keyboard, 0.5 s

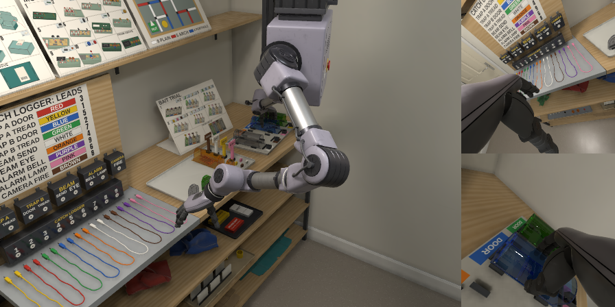R 171 1010 2166, 0 100 0, 45 0 89, 50, tips 16 12 125, 23 78 126, 5 77 125, -13 77 122, -34 75 109. L -120 856 1091, 0 100 0, 96 0 -28, 96, tips 15 12 123, 26 -105 124, 5 -106 125, -16 -106 122, -40 -102 103. Base. Camera 1060, -1 49 87, 100 2 0

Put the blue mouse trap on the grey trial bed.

R> a1 r13 z5 thumb 0 -11 1 index 0 8 1 middle 0 6 1 ring 0 5 0 little 1 5 0
